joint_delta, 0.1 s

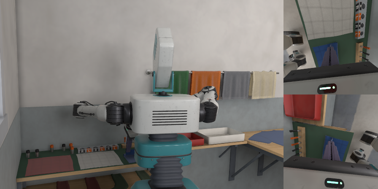R joints 105 30 -115 130 -113 69 6, 390 -85 60, 33 6 -94, -93 -16 -34, 2. L joints 84 38 -96 138 -119 94 20, 355 131 60, 33 5 -94, 93 16 34, 3. Torso joints 327. Base. Camera -1208 361 609, 97 -19 -13, -19 -98 2

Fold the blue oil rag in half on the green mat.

R482496484532437512554498 L481485473524448517542503 B500500500
